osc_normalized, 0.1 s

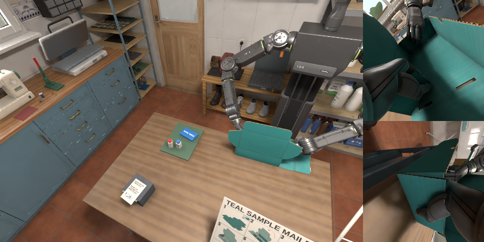R 509 -229 879, 68 -1 -73, -12 99 -12, 4, tips 13 32 104, 13 48 105, 4 48 104, -10 48 101, -23 48 92. L 500 -20 864, 1 -11 -99, -27 96 -11, 0, tips 16 -37 102, 15 -48 105, 3 -43 103, -9 -38 101, -23 -43 91. Base. Camera 1258 -70 1832, -55 -43 -71, -53 84 -9

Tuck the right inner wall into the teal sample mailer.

[0.000, 0.000, 0.000, 0.000, 0.000, 0.000, 0.99, 0.000, 0.000, 0.000, 0.000, 0.000, 0.000, 0.000, 0.000, 0.000, 0.000, 0.000, 0.000, 0.000, 0.000, 0.000, 0.000, 0.010, 0.029, 0.034, -0.001, 0.031, 1.00, 0.000, 0.024, 0.008, -0.005, -0.017, 0.004, 0.000, -0.007, 0.001, 0.000, -0.012, 0.001, 0.001, -0.006, 0.000, 0.000, 0.000, 0.000]
